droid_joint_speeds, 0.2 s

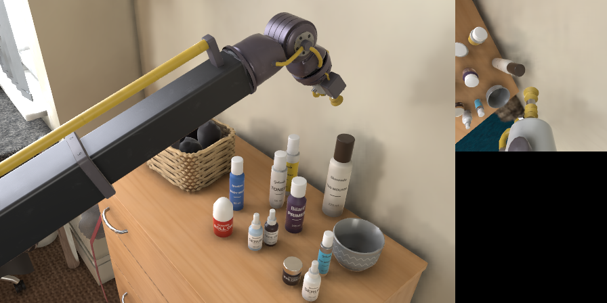R joints 52 110 213 236 0 -69 -93, 658 -791 304, 40 -53 -75, 49 -57 66, 40. Torso joints 691. Camera -77 -673 667, 82 10 -56, 13 -99 0

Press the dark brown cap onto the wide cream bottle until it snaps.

[0.00, 0.00, -0.019, -0.019, 0.00, 0.12, 0.00, 0.00, 0.000]
